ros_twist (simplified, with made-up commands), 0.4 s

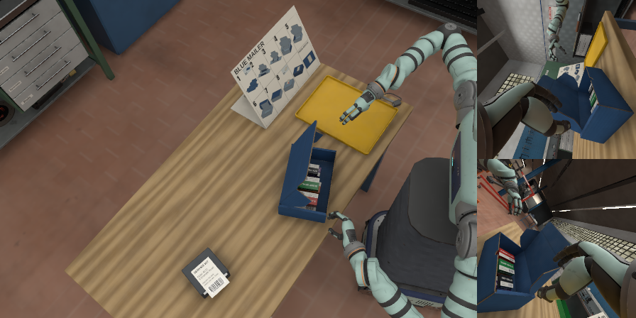R 438 -164 223, 48 38 -79, 44 68 59, 54, tips 13 6 104, 18 72 106, 3 72 105. L 437 208 170, 65 -34 -68, -8 86 -51, 26, tips 12 -20 104, 18 -59 105, 3 -58 105. Base. Camera 497 679 1423, 20 -45 -87, -96 -25 -10

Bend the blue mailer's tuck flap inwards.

right_twist: {linear: {x: 0.003, y: 0.015, z: 0.087}, angular: {x: 0.30, y: 0.53, z: -0.35}}
right_gripper: {position: 0.054}
right_thumb: {thumb_x: 0.000, thumb_y: 0.000, thumb_z: 0.000}
right_index: {index_x: 0.000, index_y: 0.000, index_z: 0.000}
right_middle: {middle_x: 0.000, middle_y: 0.000, middle_z: 0.000}
left_twist: {linear: {x: 0.000, y: 0.000, z: 0.000}, angular: {x: 0.00, y: 0.00, z: 0.00}}
left_gripper: {position: 0.026}
left_thumb: {thumb_x: 0.000, thumb_y: 0.000, thumb_z: 0.000}
left_index: {index_x: 0.000, index_y: 0.000, index_z: 0.000}
left_middle: {middle_x: 0.000, middle_y: 0.000, middle_z: 0.000}
cmd_vel: {linear: {x: 0.000, y: 0.000}, angular: {z: 0.000}}
